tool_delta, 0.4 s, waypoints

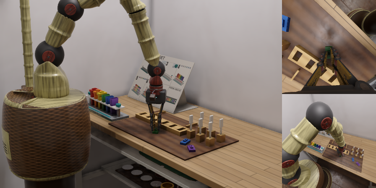R 71 729 1982, 1 100 0, -98 1 19, 11. Base. Camera 767, 0 28 96, 100 0 0

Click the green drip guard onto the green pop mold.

R499500495500500500495 B500500500
